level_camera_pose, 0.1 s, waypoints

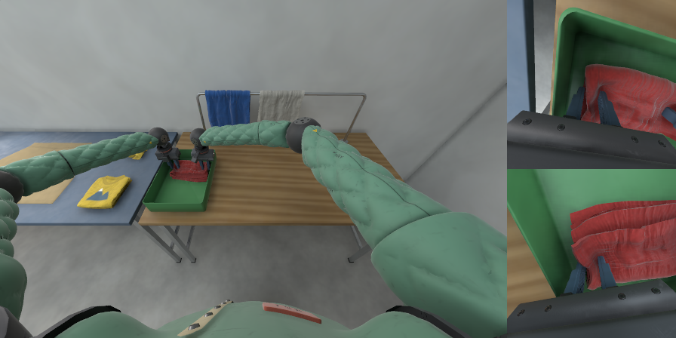R -269 697 671, -6 100 0, -100 -6 -1, 24. L -447 698 678, 6 100 0, 100 -6 1, 26. Base. Head 0 46. Camera 729, 0 73 69, 100 0 0
R433674418494600500400494499024 L388674420506600500600494501026 B500500500 E500500

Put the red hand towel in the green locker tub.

R436674418494600500400494500024 L386674420506600500600494500026 E501497
